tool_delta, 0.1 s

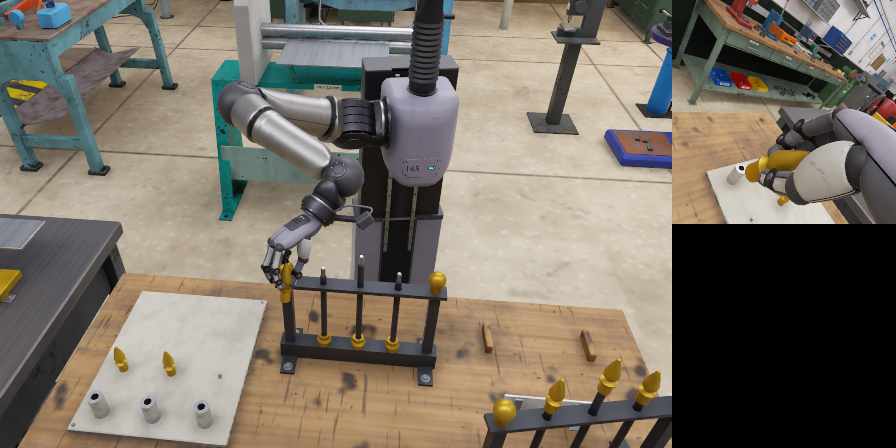R -81 634 656, -9 92 -37, -86 -26 -43, 8, tips 13 32 104, 19 54 105, 3 52 103, -8 34 56. Base. Camera 906, 0 61 79, 100 0 0

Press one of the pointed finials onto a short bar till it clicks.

R521442460504494504492t501515495i499493498m500495498r499500499 B500500500
